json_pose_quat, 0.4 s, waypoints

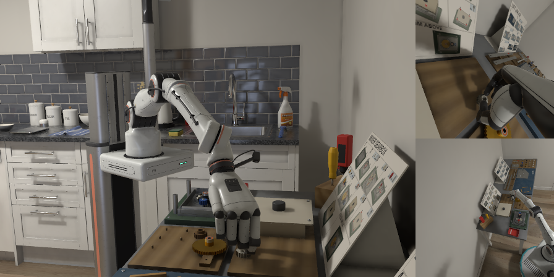R 856 -341 21, -1 0 -100, 87 -49 -1, 6, tips 24 47 155, 25 86 156, 9 62 105, -14 57 94, -31 56 85. Base. Camera 1460 -1108 471, -67 72 -17, 74 68 -2
{"arm": {"position": [0.856, -0.341, 0.021], "rotation": [0.001, -0.862, -0.506, 0.004], "gripper": 0.006, "thumb": [0.024, 0.047, 0.155], "index": [0.025, 0.086, 0.156], "middle": [0.009, 0.062, 0.105], "ring": [-0.014, 0.057, 0.094], "little": [-0.031, 0.056, 0.085]}, "base": [0.000, 0.000, 0.000]}

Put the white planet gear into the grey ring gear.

{"arm": {"gripper": 0.003, "thumb": [0.024, 0.049, 0.153], "index": [0.026, 0.082, 0.155], "middle": [0.009, 0.062, 0.104], "ring": [-0.014, 0.057, 0.093], "little": [-0.030, 0.056, 0.084]}}
